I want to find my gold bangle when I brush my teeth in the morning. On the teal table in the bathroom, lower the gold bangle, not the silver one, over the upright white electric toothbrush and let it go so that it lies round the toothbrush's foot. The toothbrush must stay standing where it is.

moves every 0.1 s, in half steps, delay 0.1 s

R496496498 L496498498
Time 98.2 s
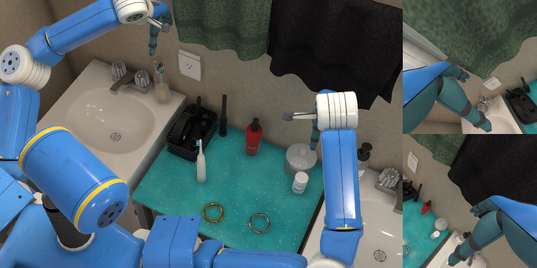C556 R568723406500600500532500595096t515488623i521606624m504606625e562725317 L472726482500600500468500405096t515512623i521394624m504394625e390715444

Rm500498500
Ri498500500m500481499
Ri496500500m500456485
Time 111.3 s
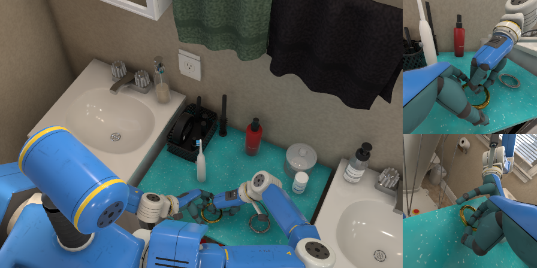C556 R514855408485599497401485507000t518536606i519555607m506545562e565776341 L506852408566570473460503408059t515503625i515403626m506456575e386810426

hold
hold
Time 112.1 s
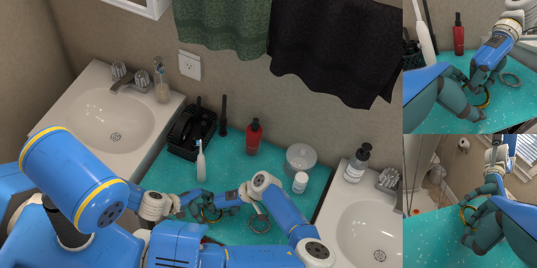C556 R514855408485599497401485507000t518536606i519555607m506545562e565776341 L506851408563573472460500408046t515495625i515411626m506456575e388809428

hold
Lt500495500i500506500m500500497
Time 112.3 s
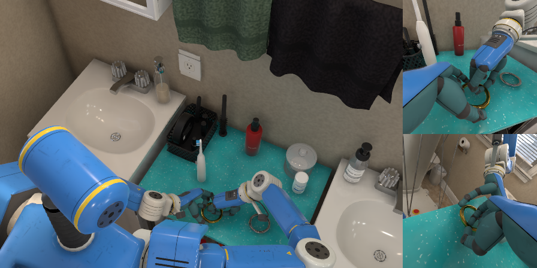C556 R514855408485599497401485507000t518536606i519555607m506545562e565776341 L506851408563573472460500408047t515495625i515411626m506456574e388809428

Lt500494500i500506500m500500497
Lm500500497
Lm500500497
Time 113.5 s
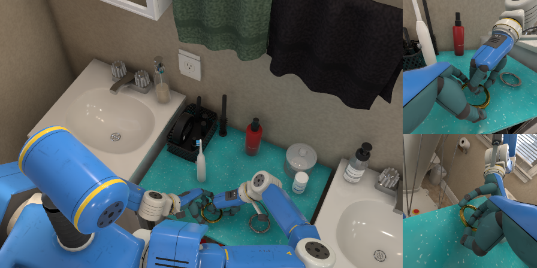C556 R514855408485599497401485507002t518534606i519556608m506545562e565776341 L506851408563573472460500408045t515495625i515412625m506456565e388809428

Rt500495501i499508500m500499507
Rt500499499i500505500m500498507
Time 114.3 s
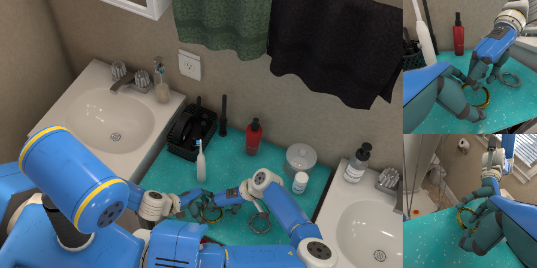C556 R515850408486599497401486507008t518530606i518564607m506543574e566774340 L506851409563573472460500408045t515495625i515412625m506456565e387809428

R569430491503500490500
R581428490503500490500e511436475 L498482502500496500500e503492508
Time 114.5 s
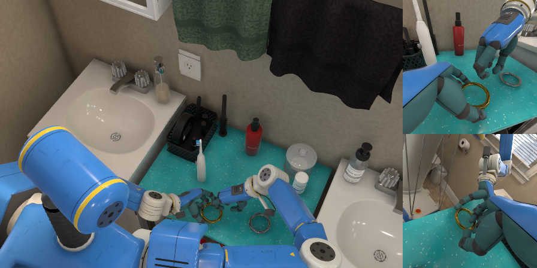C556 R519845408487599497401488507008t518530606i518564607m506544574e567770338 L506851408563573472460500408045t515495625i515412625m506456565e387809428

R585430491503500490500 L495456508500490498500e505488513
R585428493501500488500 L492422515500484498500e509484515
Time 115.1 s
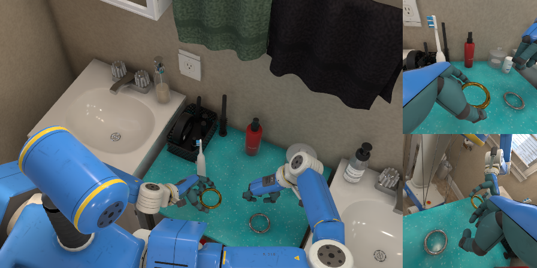C556 R545825406499600500400499506008t518530606i518564607m506544574e569754331 L505831413568572483476501403045t515495625i515412625m506456565e390805431

R518480498 L492372523500470498500e549472513
L492374523500472498500t499494500i501506500m500499499e553470514
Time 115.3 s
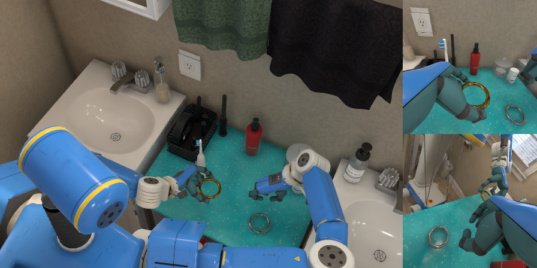C556 R549822406500600500400500507008t518530606i518564607m506544574e569751330 L504819416569571490485500401045t515495625i515412625m506456565e393803432

L491372525500472496500e559466512
L488384535500470498500e553464512
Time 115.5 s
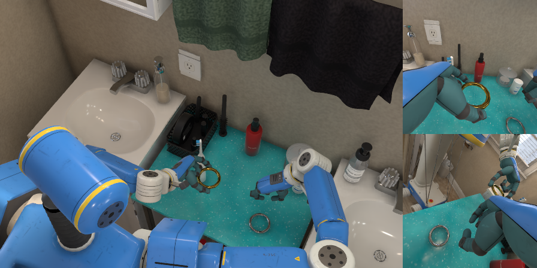C556 R549822406500600500400500507008t518530606i518564607m506544574e569751330 L503807419570571496495500400046t515495625i515412625m506456564e398800434

L483402552500470498500e539464512
L478432572500472498500e510470515
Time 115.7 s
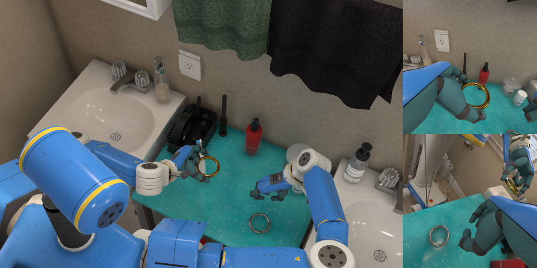C556 R549822406500600500400500507008t518530606i518564607m506544574e569751330 L502796422571570503504500400046t514495624i515412625m506455564e403797435

L475466588500476498500e482482518
L476488592500480498500e468490515
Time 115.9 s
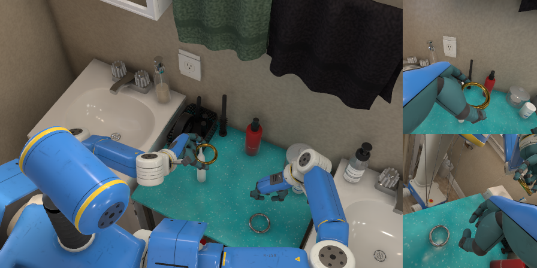C556 R549822406500600500400500506008t518530606i518564607m506544574e569751330 L501791428571570508511500401046t514495624i515412625m506455564e405794436

L478500580500484498500e467496511
L484502555500490498500
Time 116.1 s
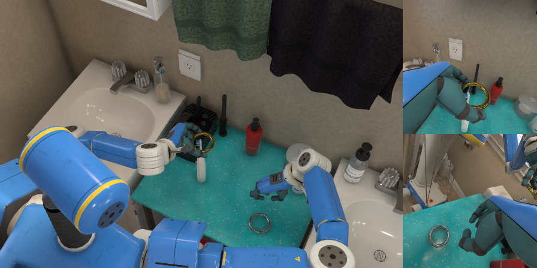C556 R549822406500600500400500506008t518530606i518564607m506544574e569751330 L498790439570570514519500402046t514495624i515412625m506455564e402793438

L491502525
hold
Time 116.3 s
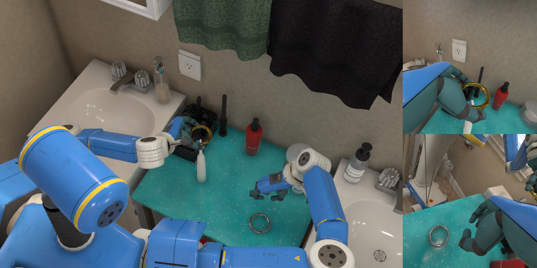C556 R549822406500600500400500506008t518530606i518564607m506544574e569751330 L497791443570569516522500402046t514495624i515412625m506455564e399793438

Lt501494500
hold
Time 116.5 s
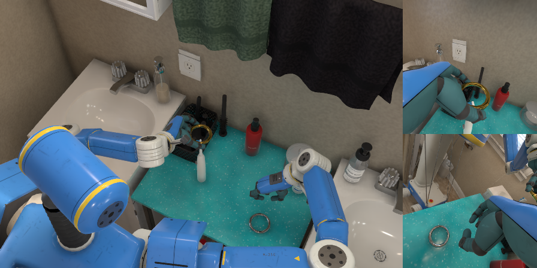C556 R549822406500600500400500506008t518530606i518564607m506544574e569751330 L497791444570569516522500403046t514495624i515412625m506455564e398793438

L496500498
L495512493
L491530491502498500500
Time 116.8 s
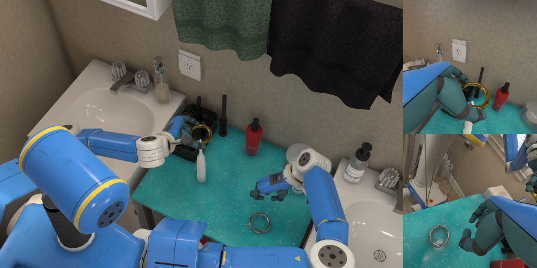C556 R549822406500600500400500506008t518530606i518564607m506544574e569751330 L497791444570569516522500403046t514495624i515412625m506455564e398793438

L493554491
L494574495e477530486
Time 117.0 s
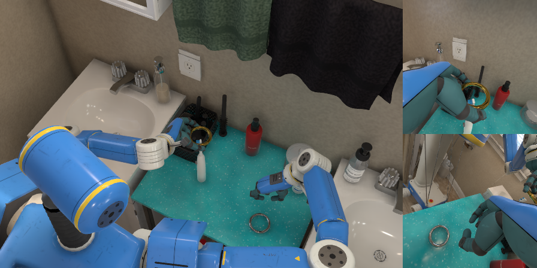C556 R549822406500600500400500506008t518530606i518564607m506544574e569751330 L497794444570569516523500403046t514495624i515412625m506455564e397794438

L498586500e474532483
L496588500e472532483
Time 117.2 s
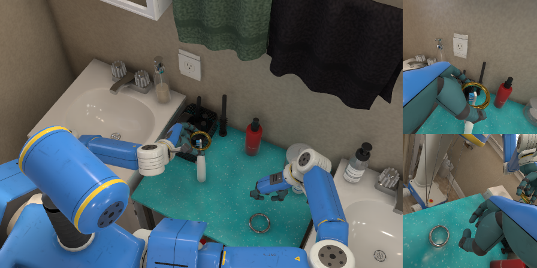C556 R549822406500600500400500506008t518530606i518564607m506544574e569751330 L497800443570569517523501403046t514495624i515412625m506455564e395797436

L498588500t502494500e476532479
L496588498e478532480
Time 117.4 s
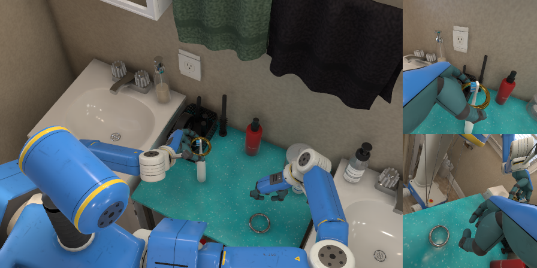C556 R549822406500600500400500506008t518530606i518564607m506544574e569751330 L497809443570569517523501403046t514495624i515412625m506455564e393800434

L498588500e480530478
L498588500e482528478
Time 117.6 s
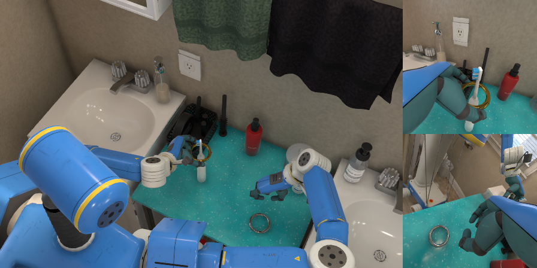C556 R549822406500600500400500506008t518530606i518564607m506544574e569751330 L497818443570569517523501403046t516495624i515412625m506455564e391803432

L498588500e486526476
L496588498e488526477
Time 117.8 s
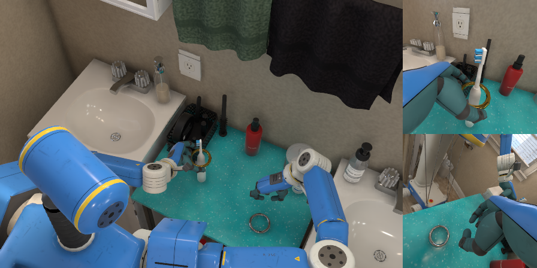C556 R549822406500600500400500506008t518530606i518564607m506544574e569751330 L497827444570569517523501403046t516495624i515412625m506455564e389806430

L498586498e492526477
L498580498e496522479
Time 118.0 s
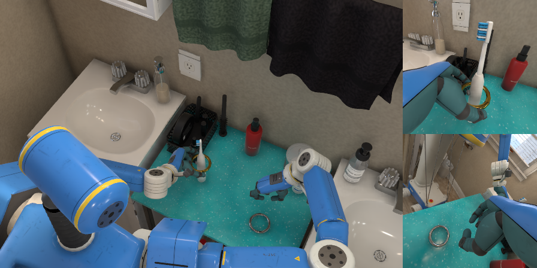C556 R549822406500600500400500506008t518530606i518564607m506544574e569751330 L497835443570569517523501403046t516495624i515412625m506455564e388809428

L498566498498500502500
L498554498497500506500
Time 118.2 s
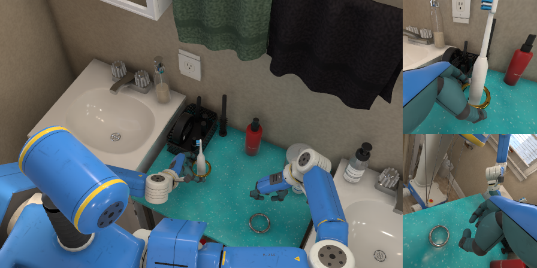C556 R549822406500600500400500506008t518530606i518564607m506544574e569751330 L497843443570569517523501403046t516495624i515412625m506455564e387811426

L498542500497500506500
L498538500499500506500
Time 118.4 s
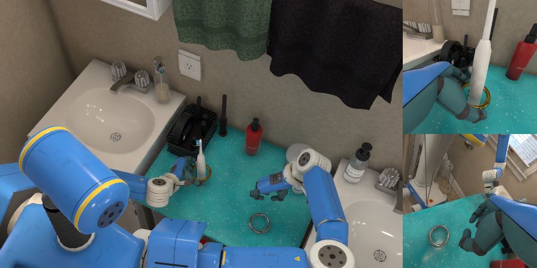C556 R549822406500600500400500506008t518530606i518564607m506544574e569751330 L497849443569571517523500403046t516495624i515412625m506455564e387812424

L498534500499500506500
L498528500499500506500e512500497
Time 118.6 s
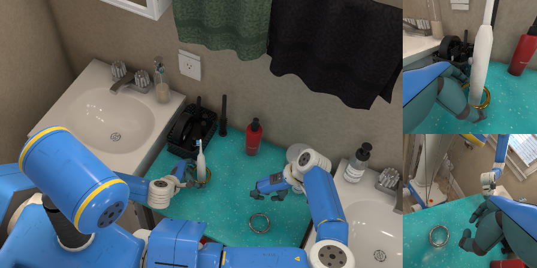C556 R549822406500600500400500506008t518530606i518564607m506544574e569751330 L497853443568572516523500403046t516495624i515412625m506455564e388813423

L498516498
L498504500
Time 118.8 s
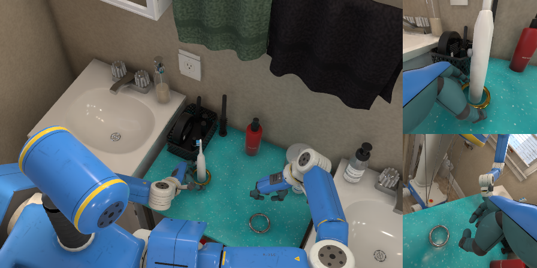C556 R549822406500600500400500506008t518530606i518564607m506544574e569751330 L497856443566573516523500403046t516495624i515412625m506455564e389814422

Lt498494500
R498498500
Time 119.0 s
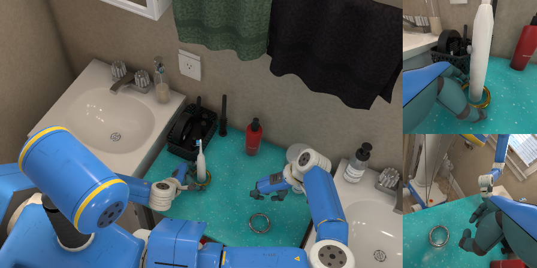C556 R549822406500600500400500506008t518530606i518564607m506544574e569751330 L497857443566574516523500403046t517495624i516412625m506455564e389813423

hold
Lt499497500i500503500
Lt501500500i500499500
Lt500502500i500498500
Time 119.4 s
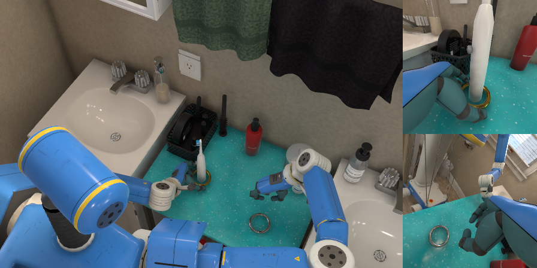C556 R549822406500600500400500506008t518530606i518564607m506544574e569751330 L497857443566574516523500403046t517495624i516412625m506455564e389813423

Lt500504500i500496500
L498500500t499510500i500489500m500501503
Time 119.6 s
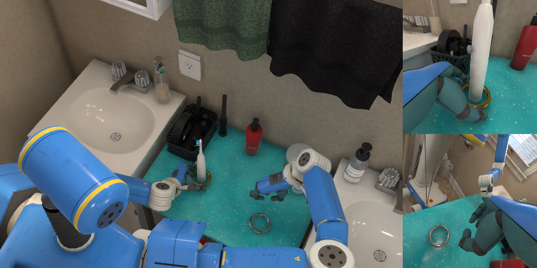C556 R549822406500600500400500506008t518530606i518564607m506544574e569751330 L497857443566574516523500403048t517496624i516411625m506455564e389813423

Lt498511500i499488500m500501505
Lt497510499i499490499m500500506
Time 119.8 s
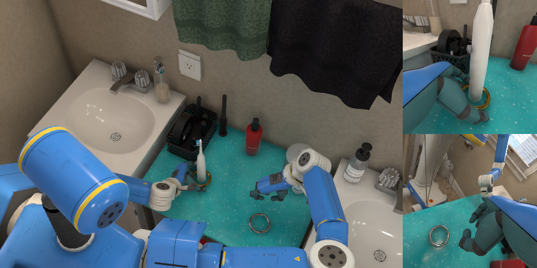C556 R549822406500600500400500506008t518530606i518564607m506544574e569751330 L497858443566574516523501403057t518502624i516404626m506456565e389813423

Li499499500m500500506
L490490497t497502499m500500506
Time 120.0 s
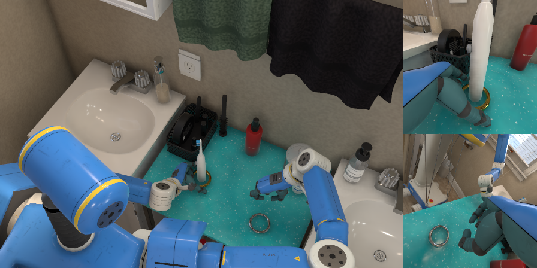C556 R549822406500600500400500506008t518530606i518564607m506544574e569751330 L497858443566574516523500403065t517507624i515399625m506456569e389813423

L479478494t498494501i500503501m500500503
L465460492500500500500t499490502i500504501m500500498
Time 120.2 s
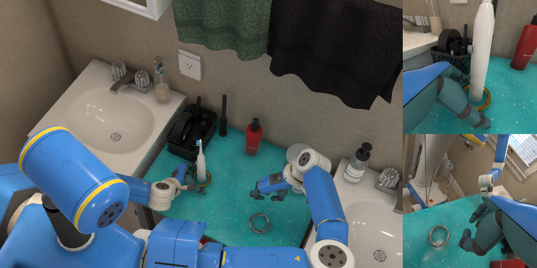C556 R549822406500600500400500506008t518530606i518564607m506544574e569751330 L496857443566574516523500403065t516509624i515401626m506456572e389813423

L455444489t500491502
L449426489t500501500i500499499m500500501e458480522
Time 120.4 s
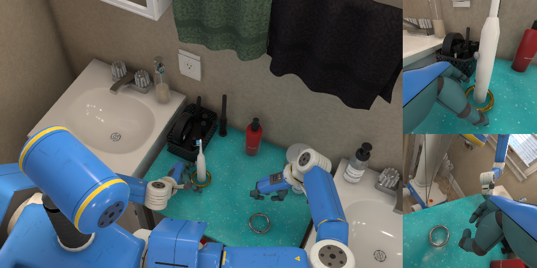C556 R549822406500600500400500506008t518530606i518564607m506544574e569751330 L493853442565574516523500403057t515502625i515404627m506456572e386813423

L447414488t501500500i500497499e459474526
L447404488t500497500i500501500m500500499e461472528
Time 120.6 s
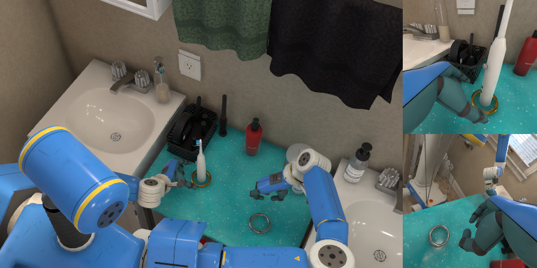C556 R549822406500600500400500506008t518530606i518564607m506544574e569751330 L489848441565574516523500403055t515500625i515405627m506456571e381812425

L447404488t500503499i500498499m500500501e465474525
L451412489t500504499e470474521
